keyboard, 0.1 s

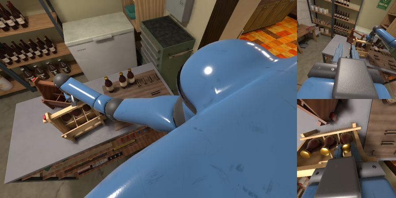R -431 685 414, -4 100 7, 83 0 55, 28. L -452 433 -194, -53 13 84, 84 -5 54, 26. Base. Camera 878, 0 84 54, 100 0 0

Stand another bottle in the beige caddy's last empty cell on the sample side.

R> z15
